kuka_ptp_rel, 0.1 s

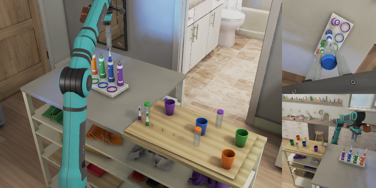R joints -20 17 53 0 110 -101, 738 247 1199, 0 0 -100, -86 -51 0, 29. Base. Camera -548 -732 1856, 72 43 -55, 51 -86 -1

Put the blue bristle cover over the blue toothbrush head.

PTP_REL {A1 -0.01, A2 -0.72, A3 2.85, A4 0.00, A5 -2.12, A6 0.01}
GRIP(25.4)
